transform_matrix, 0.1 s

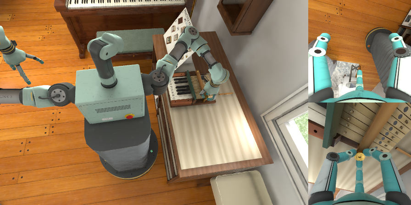R 89 -581 96, 0 0 -100, -9 -100 0, 20, tips 0 -17 146, 16 9 146, -16 8 146. L 289 454 300, 0 0 -100, 64 -76 0, 142, tips 0 82 147, 71 -41 147, -71 -41 147. Base. Camera -415 -82 1082, 46 -13 -88, -18 -98 5
right matrix: 0.996 -0.088 -0.003 0.089 -0.088 -0.996 0.002 -0.581 -0.003 -0.002 -1.000 0.096; gripper: 0.020; thumb: 0.000 -0.017 0.146; index: 0.016 0.009 0.146; middle: -0.016 0.008 0.146
left matrix: 0.765 0.644 -0.003 0.289 0.644 -0.765 -0.003 0.454 -0.004 0.000 -1.000 0.300; gripper: 0.142; thumb: 0.000 0.082 0.147; index: 0.071 -0.041 0.147; middle: -0.071 -0.041 0.147
base: 0.000 0.000 0.000

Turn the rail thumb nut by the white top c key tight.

right matrix: 0.725 -0.689 0.000 0.089 -0.689 -0.725 0.000 -0.582 0.000 0.000 -1.000 0.097; gripper: 0.005; thumb: 0.000 -0.008 0.142; index: 0.004 0.004 0.140; middle: -0.005 0.001 0.140
left matrix: 0.765 0.644 -0.003 0.289 0.644 -0.765 -0.002 0.454 -0.004 0.000 -1.000 0.300
